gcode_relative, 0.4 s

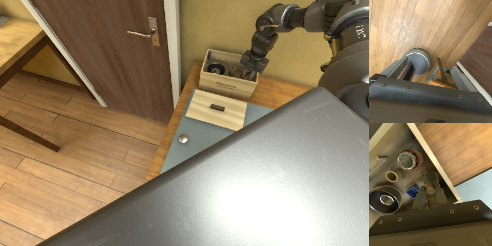R 472 -604 99, 0 -1 -100, -93 -38 0, 23. L 411 371 318, 0 0 -100, 84 -54 0, 110. Base. Head -30 62. Camera 105 -32 739, 41 -23 -88, -50 -87 0

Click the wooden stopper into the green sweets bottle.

T1 G91 G1 X-0.2 Y0.6 Z-5.2 A0.0 B0.0 C0.0 S0.0
